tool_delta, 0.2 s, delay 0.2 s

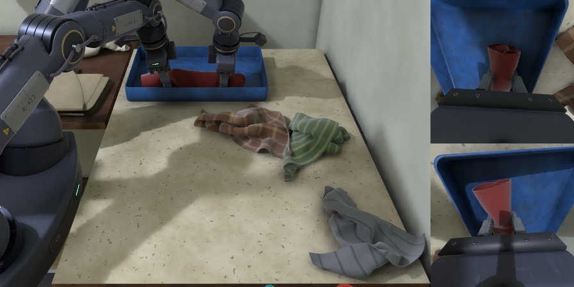R -131 575 1095, 17 94 29, -1 -29 96, 37. L 23 581 1091, -4 95 31, 0 31 -95, 39. Base. Camera 611, 0 59 81, 100 0 0

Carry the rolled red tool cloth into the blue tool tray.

R500500499500500500495 L500499500500500500495 B500500500
